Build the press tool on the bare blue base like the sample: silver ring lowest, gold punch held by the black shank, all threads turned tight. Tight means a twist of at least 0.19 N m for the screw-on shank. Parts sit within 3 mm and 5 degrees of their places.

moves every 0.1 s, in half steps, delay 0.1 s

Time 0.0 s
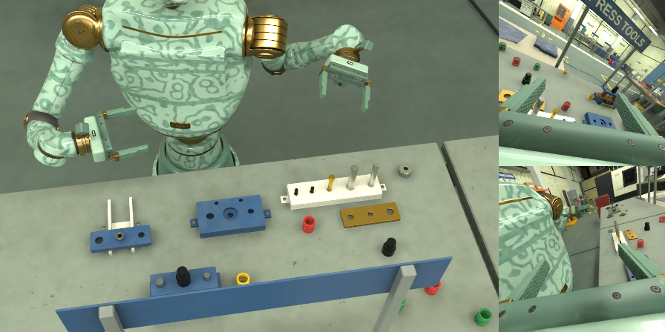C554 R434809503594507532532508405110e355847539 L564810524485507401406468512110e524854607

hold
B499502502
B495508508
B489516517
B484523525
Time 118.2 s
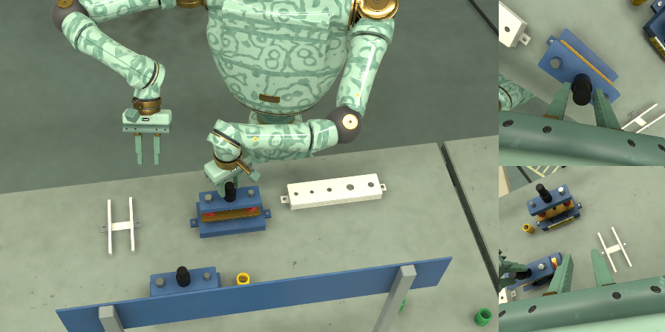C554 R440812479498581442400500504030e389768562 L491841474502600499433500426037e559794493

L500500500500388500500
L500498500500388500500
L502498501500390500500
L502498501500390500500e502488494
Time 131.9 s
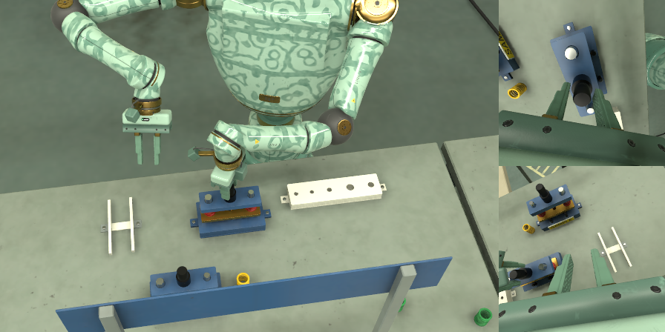C554 R440812479498581442400500504030e389768562 L491842475502600499526500597037e555804500

L500500500500394500500
L503500500500394500500
L502498501500394500500e504492493
L500498503500394500500
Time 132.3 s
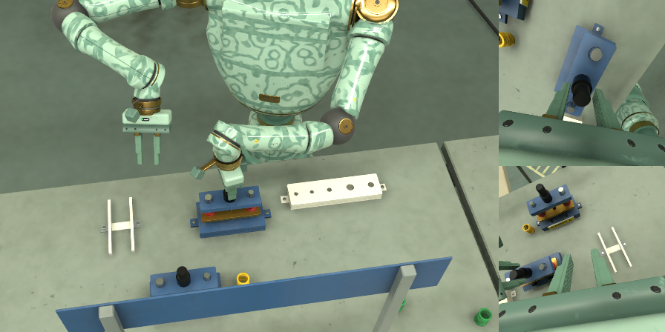C554 R440812479498581442400500504030e389768562 L491842475502600499441502581037e556801498

L499500502500394500500
L501500498500392500500
L503498500500394500500
L502498501500394500500e502490494
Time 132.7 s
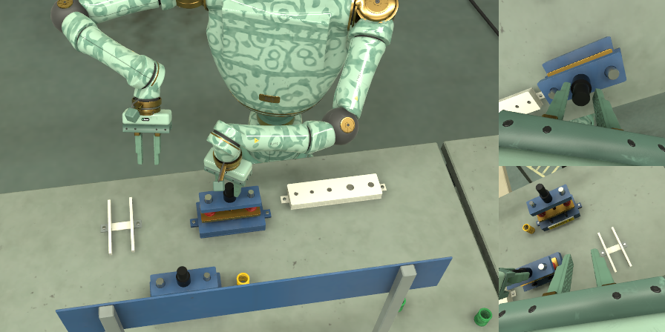C554 R440812479498581442400500504030e389768562 L491842474502600499401502514037e558798496

L499498502500394500500
L499500502500394500500
L502500501500394500500
L503498500500392500500
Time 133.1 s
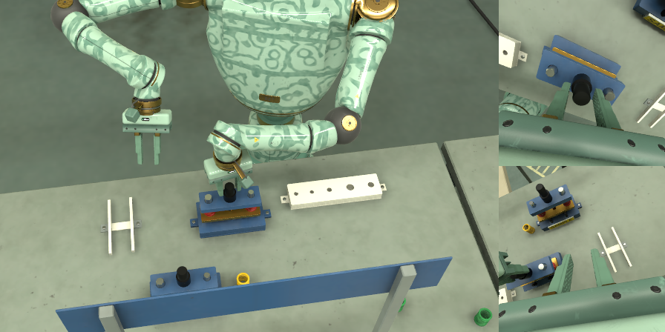C554 R440812479498581442400500504030e389768562 L491842474502600499415501448037e558795494

L502498501500392500500e501488493
L499498502500394500500
L499500502500396500500
L500500500500394500500
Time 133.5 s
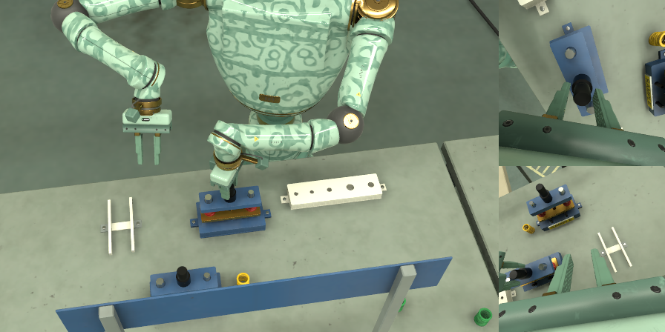C554 R440812479498581442400500504030e389768562 L491841474501600499479499402037e559792493

L503498500500394500500
L502498501500394500500e502488494
L500498500500394500500
L500500500500394500500
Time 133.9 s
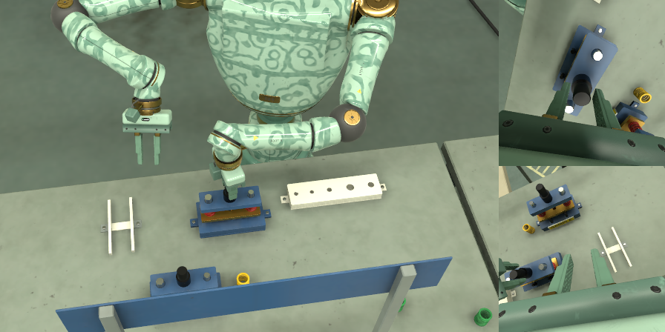C554 R440812479498581442400500504030e389768562 L491841474502600499563498423037e559789491

L502500501500394500500
L502500501500394500500
L500498500500394500500
L500498500500394500500e500488497
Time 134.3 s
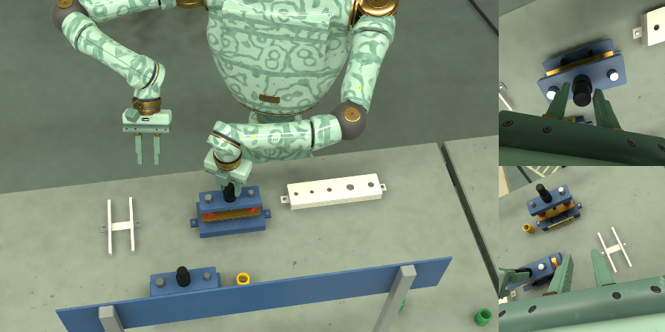C554 R440812479498581442400500504030e389768562 L491841474502600499598498482037e559784490

L502498501500394500500
L502500501500418500500
L502500501499460502500
L500498500
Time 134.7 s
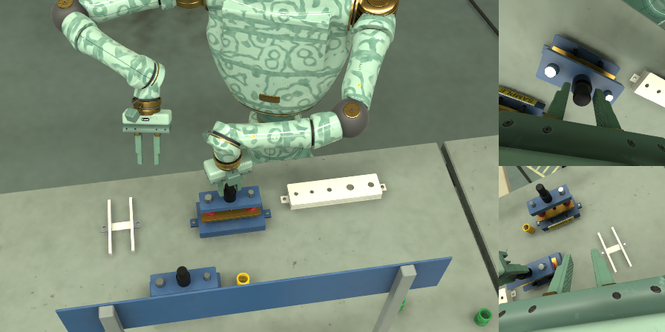C554 R440812479498581442400500504030e389768562 L491841474502600499589499546037e560782489

L500498500500500500500
L499498502500500500463
L500500503500500500500
L502500501
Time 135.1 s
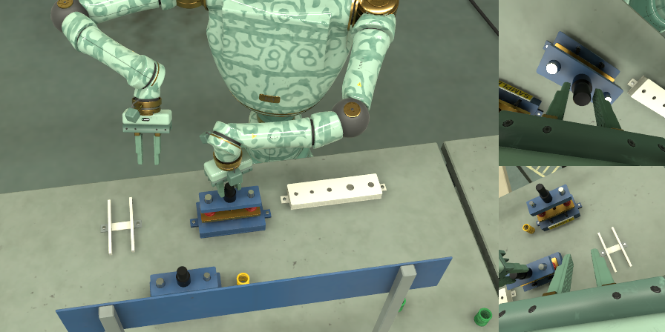C554 R440812479498581442400500504030e389768562 L491841474501600499588500548024e560782489

hold
L500500500500526500500
L500500500500570500500
L500500500501600498500
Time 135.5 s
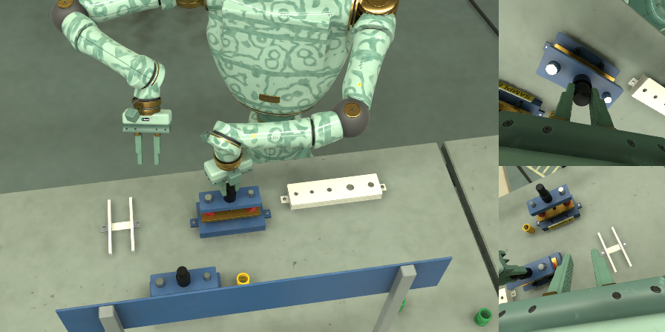C554 R440812479498581442400500504030e389768562 L491841474501600499594500534024e560783489

L500500500501608498500
L500500500500610500500
L502500501500610500500
L500500500501610498500
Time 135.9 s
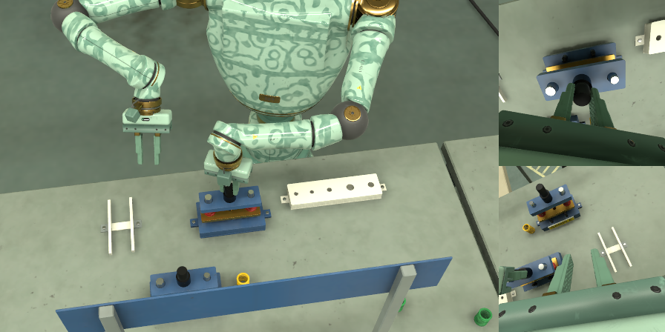C554 R440812479498581442400500504030e389768562 L491841474501600499589499455024e560787490

L500500500501610498500e495522509
L502500501500610500500
L502500501500610500500
L500500500501610498500
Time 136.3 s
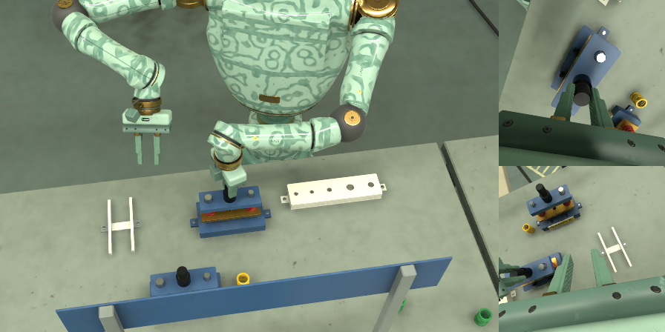C554 R440812479498581442400500504030e389768562 L491842474501600499527499404024e559791492

L499500502501610498500
L499500502500612500500
L500500503500610500500
L499500502500610500500e492518512
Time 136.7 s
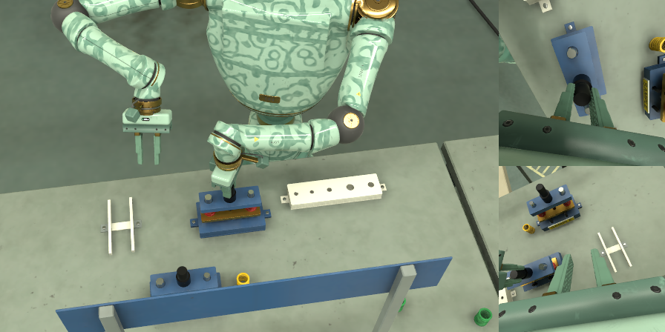C554 R440812479498581442400500504030e389768562 L491842474501600499439500421024e559794493

L499500502501610498500
L500500503500610500500
L502500501500612500500
L500500500501610498500
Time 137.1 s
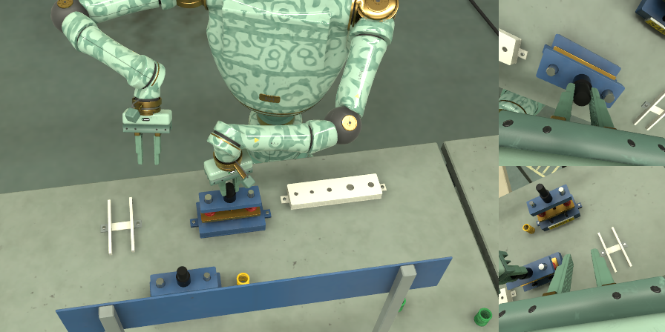C554 R440812479498581442400500504030e390768562 L491842474501600499402501481024e558798495

L500500503500610500500e492518512
L500500503500610500500
L500500500500612500500
L502500501500586500500
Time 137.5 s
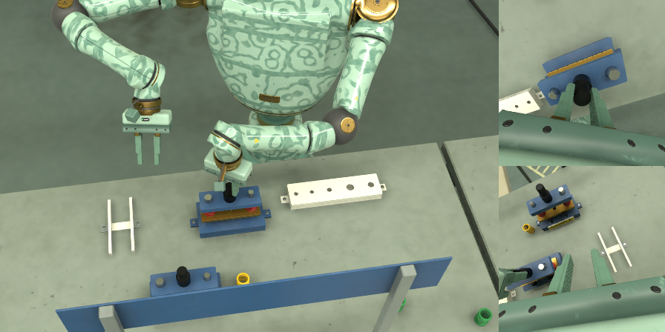C554 R440812479498581442400500504030e390767562 L491842474502600499426502568025e556801498

L502498501500542500500
L502498501500512500500
hold
hold
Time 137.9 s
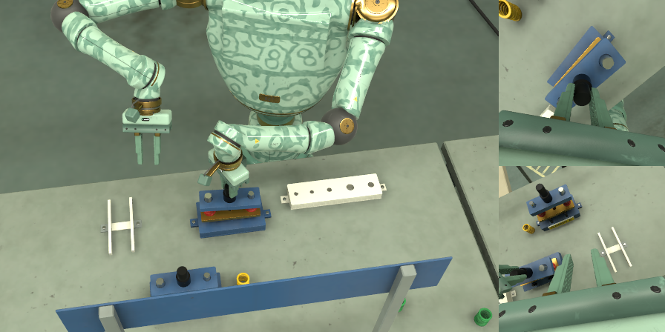C554 R440812479498581442400500504030e390768562 L491842475502600499440502580024e556801498

L500498500500516500500
L500498500500530500500
L499498502500536500500
L500498503500536500500
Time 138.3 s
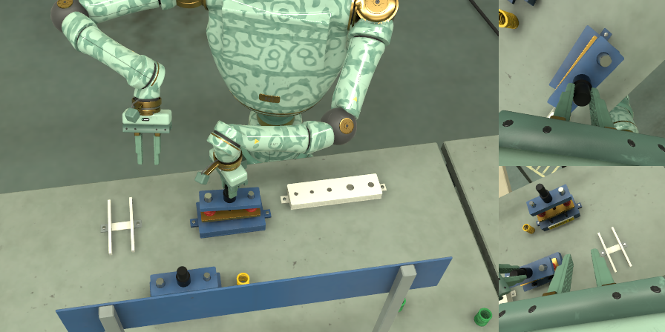C554 R440812479498581442400500504030e390767562 L491842474502600499453501588025e556801498

L502498501500524500500
hold
hold
L499498502500494500500
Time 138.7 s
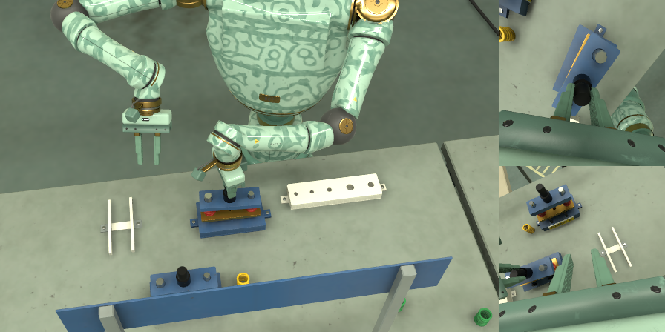C554 R440812479498581442400500504030e390767562 L491842475502600499462501593024e556802498

L499498502500486500500
hold
L500498500500496500526
L500498500500498500500
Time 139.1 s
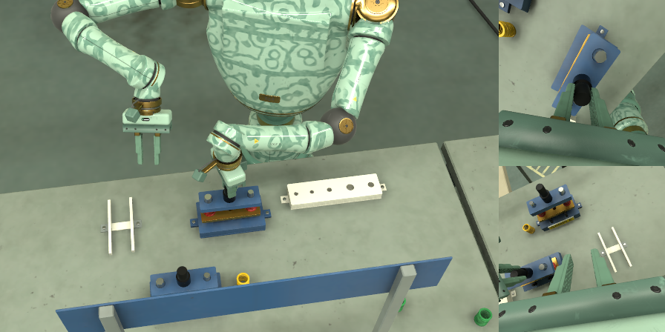C554 R440812479498581442400500504030e390768562 L491842475502600499457501590026e556801498

hold
L500500500
L500496500
L502470501
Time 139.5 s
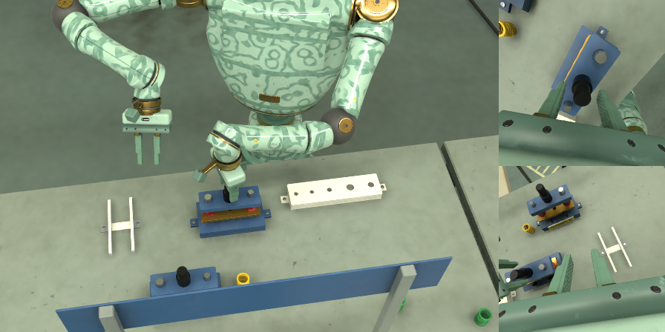C554 R440812479498581442400500504030e390768562 L491842474502600500456501590050e556801498

L503440503e500470482
L508420507
L515418513e518436465
L526430522e533430462
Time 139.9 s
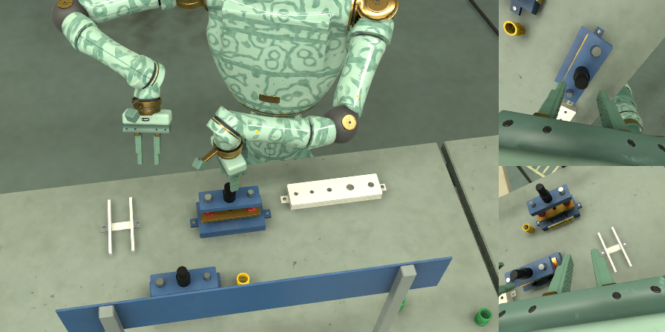C554 R440812479498581442400500504030e389768562 L492826476501600499456501590050e558791492

L532448528
L521472518
hold
L500500503
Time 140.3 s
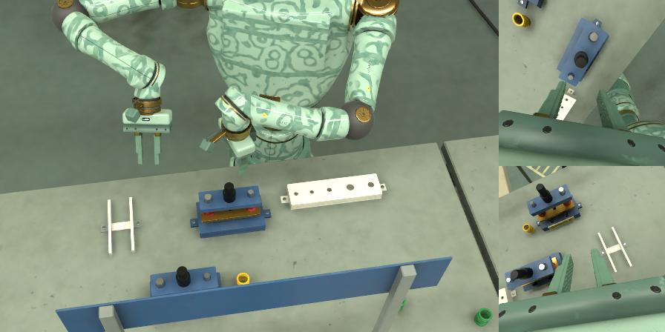C554 R440812479498581442400500504030e389768562 L496819480501600499456501590050e563784489

hold
hold
hold
hold
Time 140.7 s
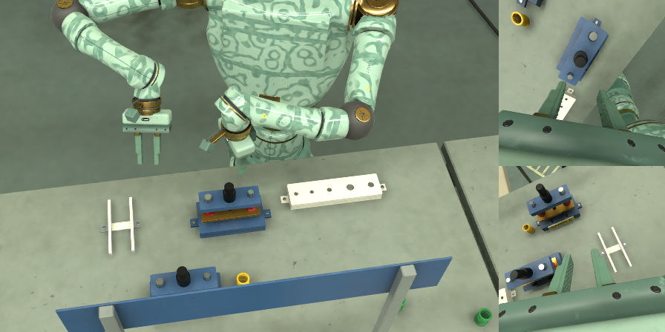C554 R440812479498581442400500504030e389768562 L496819480501600500456501590050e563784489

hold
hold
hold
hold
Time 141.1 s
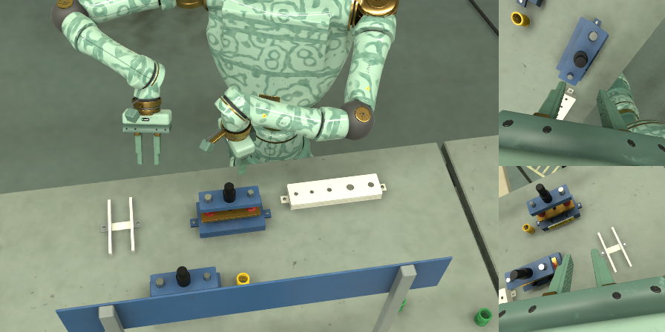C554 R440812479498581442400500504030e389768562 L496819480501600500456501590050e563784489

hold
hold
hold
hold
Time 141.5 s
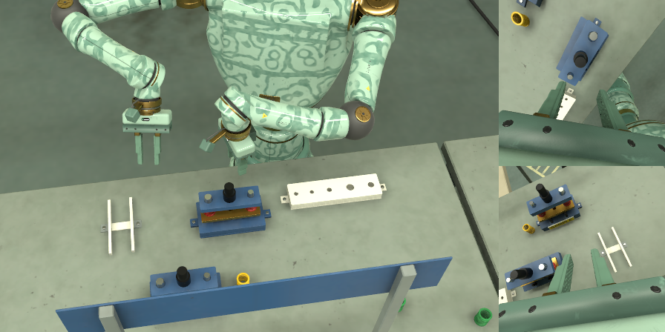C554 R440812479498581442400500504030e389768562 L496819480501600500456501590050e563784489

done
